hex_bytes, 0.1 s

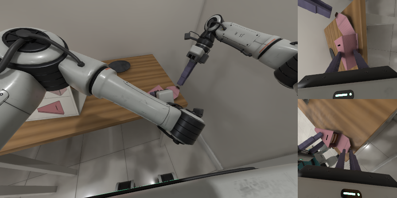R 167 333 408, -38 87 -30, 59 49 65, 16. L 23 352 305, -22 57 79, 16 82 -55, 51. Base. Head -9 49. Camera 404, 0 75 66, 100 0 0

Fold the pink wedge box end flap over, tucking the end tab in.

802833806839849901DFB8008008008008008009E6800800800800800
